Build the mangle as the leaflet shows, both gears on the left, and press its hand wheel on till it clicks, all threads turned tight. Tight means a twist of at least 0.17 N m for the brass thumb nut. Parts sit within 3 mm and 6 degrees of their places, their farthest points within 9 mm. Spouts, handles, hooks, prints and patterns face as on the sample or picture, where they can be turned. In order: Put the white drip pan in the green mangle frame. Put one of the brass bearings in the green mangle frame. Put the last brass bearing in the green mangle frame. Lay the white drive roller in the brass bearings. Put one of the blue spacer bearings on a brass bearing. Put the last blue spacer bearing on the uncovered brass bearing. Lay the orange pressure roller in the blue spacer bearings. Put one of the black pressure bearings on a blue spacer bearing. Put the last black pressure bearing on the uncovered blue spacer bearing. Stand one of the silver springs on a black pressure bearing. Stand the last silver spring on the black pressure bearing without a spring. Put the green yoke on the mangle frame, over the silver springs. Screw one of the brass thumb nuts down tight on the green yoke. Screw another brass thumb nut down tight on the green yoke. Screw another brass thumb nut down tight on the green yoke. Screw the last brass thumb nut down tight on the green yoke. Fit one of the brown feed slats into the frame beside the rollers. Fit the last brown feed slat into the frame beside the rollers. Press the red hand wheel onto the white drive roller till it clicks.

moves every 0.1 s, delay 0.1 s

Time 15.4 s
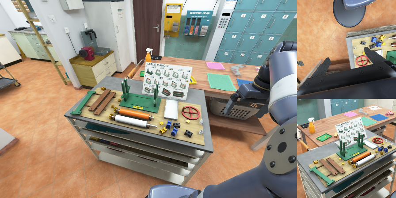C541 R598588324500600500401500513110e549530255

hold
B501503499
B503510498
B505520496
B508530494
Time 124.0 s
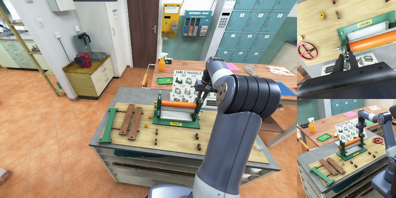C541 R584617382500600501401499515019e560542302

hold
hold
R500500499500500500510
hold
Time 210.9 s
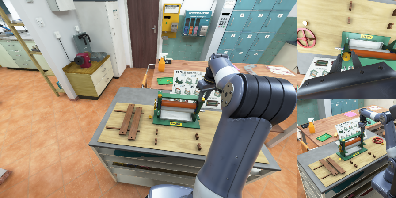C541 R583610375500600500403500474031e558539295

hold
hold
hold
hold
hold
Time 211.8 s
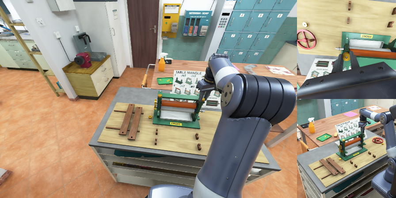C541 R583610375500600500402500481022e558539296

R500499500500547500500
R500499500500551500500
R500499499500553500500
R500499499500554500500
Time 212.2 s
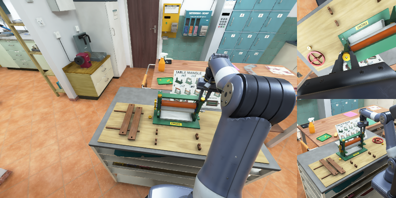C541 R583610375500600500409500541022e558539296

R500499499500553500500
R501499499500554499490
R500499499500553499490
R500500499501552500500
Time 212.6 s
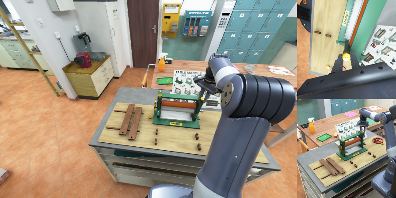C541 R583610375500600500465500594023e558539296

R500500499501553500500
R500500499500553500490
R500500499500553500490
R500500499500552500490
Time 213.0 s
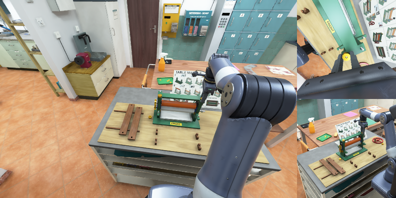C541 R583610375500600500541500591024e558539296

R500499499500550500500
R500499499500543500500
R501499499500533500500
R500499499500518500500
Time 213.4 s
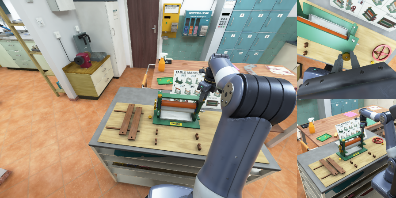C541 R583610375500600500590500544024e558539295

hold
hold
R500499499500512500500
R500499499500525500500
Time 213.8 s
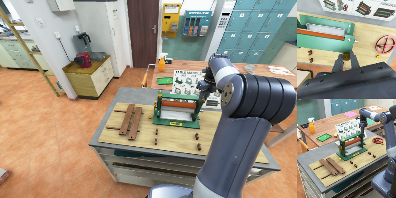C541 R583610375500600500596500530023e558539296

R500499499500529500500
R500500499500527500504
R500500499500519500500
R500500499500508500500
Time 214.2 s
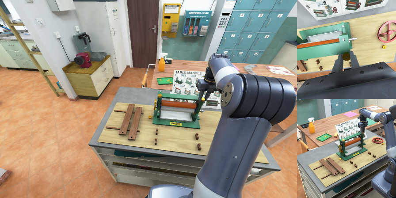C541 R583610375500600500600500493023e558539296

R500500499500503500490
hold
hold
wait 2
R500499499500501500510
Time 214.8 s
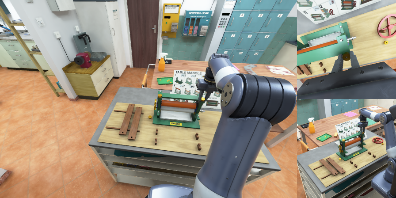C541 R583610375500600500599500487023e558539296

R500499499500501500509
hold
hold
R501494499500499500507
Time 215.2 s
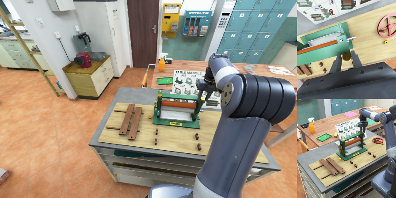C541 R583610375500600500599500486032e558539296

R501484499500496500500
R503479497500486500500
R509479495500471500500
R519492491500461500500
